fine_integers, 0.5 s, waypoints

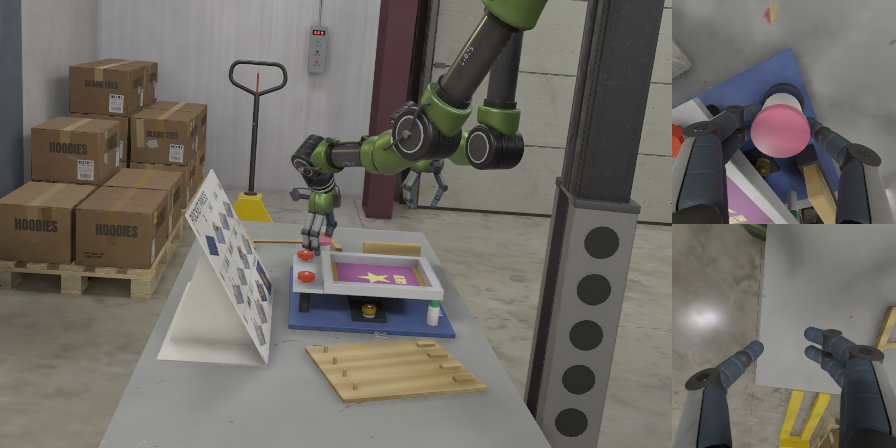R 216 -513 141, 0 0 -100, 91 42 0, 45, tips 0 -32 145, 12 30 147, -12 31 147. L 448 -194 78, 0 0 -100, -33 -94 0, 43, tips 0 29 145, 12 -31 146, -12 -32 147. Base. Camera 225 1589 587, 10 -96 -24, -99 -13 8
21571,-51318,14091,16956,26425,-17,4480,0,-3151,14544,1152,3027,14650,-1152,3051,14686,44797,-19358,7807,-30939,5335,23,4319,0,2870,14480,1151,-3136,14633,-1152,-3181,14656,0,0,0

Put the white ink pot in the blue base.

21573,-51332,14090,16950,26417,-36,4506,0,-3181,14519,1151,3037,14644,-1151,3088,14674,44783,-19417,7203,-30848,5399,-187,2824,0,1654,14158,1152,-2049,14434,-1152,-2092,14457,12,22,2
